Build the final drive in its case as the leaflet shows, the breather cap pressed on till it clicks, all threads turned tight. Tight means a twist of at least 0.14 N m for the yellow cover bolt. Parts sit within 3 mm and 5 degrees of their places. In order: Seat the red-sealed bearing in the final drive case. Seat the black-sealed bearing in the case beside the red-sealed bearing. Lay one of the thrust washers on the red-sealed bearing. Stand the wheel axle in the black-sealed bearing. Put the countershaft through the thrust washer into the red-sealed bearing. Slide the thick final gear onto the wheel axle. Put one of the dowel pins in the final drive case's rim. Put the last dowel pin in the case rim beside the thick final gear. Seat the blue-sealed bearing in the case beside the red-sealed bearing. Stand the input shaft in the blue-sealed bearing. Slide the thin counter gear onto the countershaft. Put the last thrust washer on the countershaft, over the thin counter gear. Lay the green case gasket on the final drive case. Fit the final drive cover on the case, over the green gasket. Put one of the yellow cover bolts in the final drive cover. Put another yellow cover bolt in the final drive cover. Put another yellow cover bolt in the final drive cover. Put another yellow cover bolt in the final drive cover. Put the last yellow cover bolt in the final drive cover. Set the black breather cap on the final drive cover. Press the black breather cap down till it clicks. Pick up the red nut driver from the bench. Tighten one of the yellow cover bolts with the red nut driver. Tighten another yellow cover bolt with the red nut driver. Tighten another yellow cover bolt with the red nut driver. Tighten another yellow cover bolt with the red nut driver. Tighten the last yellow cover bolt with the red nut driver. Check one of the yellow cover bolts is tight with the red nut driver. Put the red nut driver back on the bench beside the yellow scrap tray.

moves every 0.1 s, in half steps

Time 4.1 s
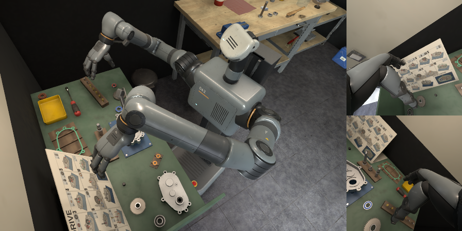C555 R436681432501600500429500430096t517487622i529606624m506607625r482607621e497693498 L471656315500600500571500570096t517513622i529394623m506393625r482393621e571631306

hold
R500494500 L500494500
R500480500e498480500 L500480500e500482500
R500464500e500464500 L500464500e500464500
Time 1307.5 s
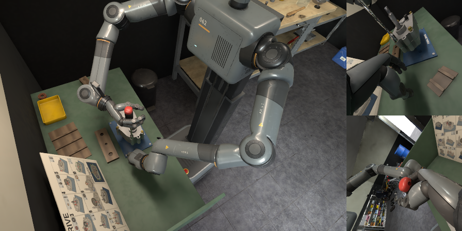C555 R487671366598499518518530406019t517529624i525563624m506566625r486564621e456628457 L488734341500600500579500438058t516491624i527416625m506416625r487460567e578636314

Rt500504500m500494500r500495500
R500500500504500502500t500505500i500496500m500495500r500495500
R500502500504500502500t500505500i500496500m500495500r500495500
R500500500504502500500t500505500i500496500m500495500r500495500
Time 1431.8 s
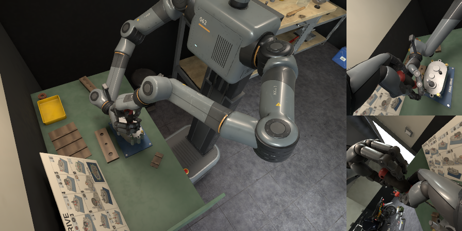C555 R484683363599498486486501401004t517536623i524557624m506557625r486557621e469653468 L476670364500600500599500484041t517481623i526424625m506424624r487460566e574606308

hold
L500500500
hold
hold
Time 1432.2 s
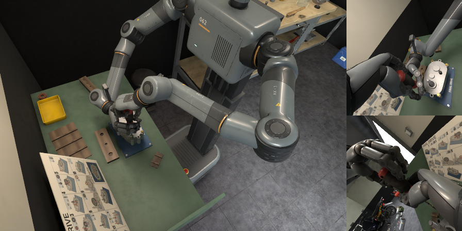C555 R483683363599498486486501401004t517536623i524557624m506557625r486557621e469653468 L476670364500600500599500484042t517482623i526424625m506424624r487460567e574606308

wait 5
Lt500496500i500503500m500504500
Lt500491500i499509500m500509500
Lt500489500i499511500m500512500
Lt500490500i499512500m500512500
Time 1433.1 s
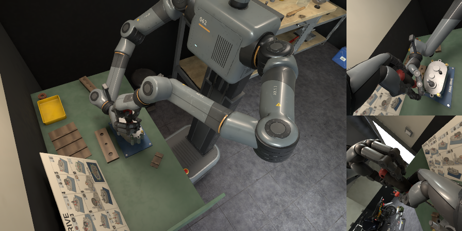C555 R484683363599498486486501401004t517536623i524557624m506557625r486557621e469653468 L476670364500600500599500484028t517475623i526431625m506431625r487460567e574606308

Lt500501500i500503500m500501500
Lt501489497i499506498m500505497r500500498
Lt502480494i499509497m500508496r500500497
Lt502477493i499511497m500510496
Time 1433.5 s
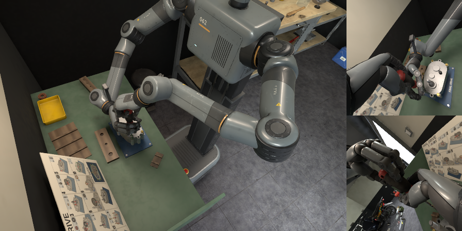C555 R484683363599498486486501401004t517536623i524557624m506557625r486557621e469653468 L477670364500600500599500484021t517473623i525435624m506435624r487460565e574606308

L500500500500506500500m500510497r500500497
L500500500500524500500m500511496r500500497
L500502500500544498500t502478493i499512496
L502502498498560498500t502476492i499513496m500513495r500500497e492458503
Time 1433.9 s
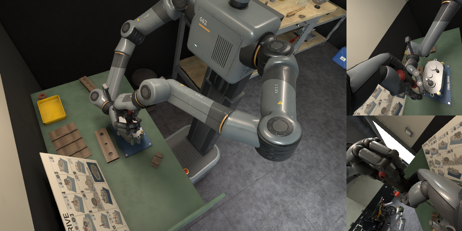C555 R484683363599498486486501401004t517536623i524557624m506557625r486557621e469653468 L476670364500600500596500472022t517473623i525434625m506434624r487460562e573603308

L500502498500568498500
L498502498500570500500t500476492i499512496m500513495r500499497
L500500500500572500500e477524506
L500502500500574498500t499476492r500499498e471556508
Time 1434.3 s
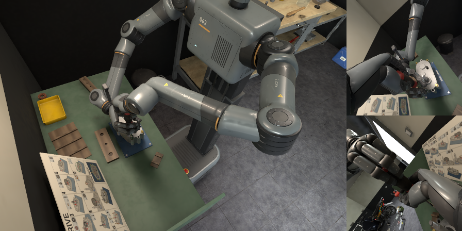C555 R483683363599498486486501401004t517536623i524557624m506557625r486557621e469653469 L476670364500600499566500425016t520469623i525439623m506434625r487459558e569600309

L502502500500580498500r500499498
L502502500500582498500i499507498
L498504498500570498500i500504500m500512496r500499499
Ri500499500 L498502498500554498500
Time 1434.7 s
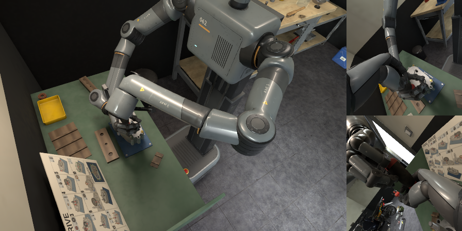C555 R483683362599498486487501401005t517536623i524558624m506557625r486557621e469653468 L477669364500600501515501401000t519452617i524444622m506444621r486458556e560609313

Ri500499500 L500500500498530500500t500494498i499507498m500506498
L500500498498510500500t500498500m500504500
L502500498t500502502i500504499m500501501
Ri500498500 Lt500506503i500502500m500499501
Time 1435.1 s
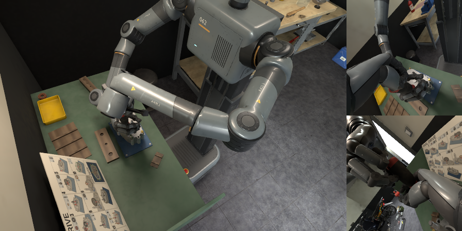C555 R483683363599498487487501401005t517536623i525558625m506557625r486557621e469653468 L477669364500600501501501400000t518449617i524444623m506447622r486457556e557610315

Lt500507503i500501499
L498502496t499513504i500497500m500493501r500501502
L498502496498496500500t499514505i500498500m500494502r500501505
Ri500497500 L500502496500480500500t498522506i501491501m500488502r500502509e515492491
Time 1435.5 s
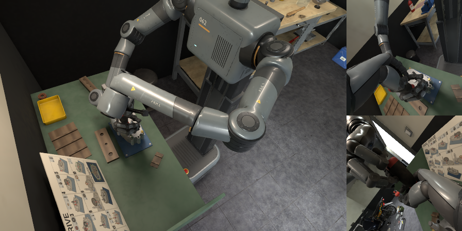C555 R483683363599498487487501401005t517536623i524558625m506557625r486557621e469653468 L476669364500600500502500400000t519457620i525441624m506442623r487458557e557610315

Ri500497499 L502504496500460500500t498525504i501486501m500485502r500502509
L502508494498440500500t498530502i502482501m500482501r500501508
L502510494500426498500t500519500r500501506e552476474
L502512496500420498500t500508500m500493500r500500505
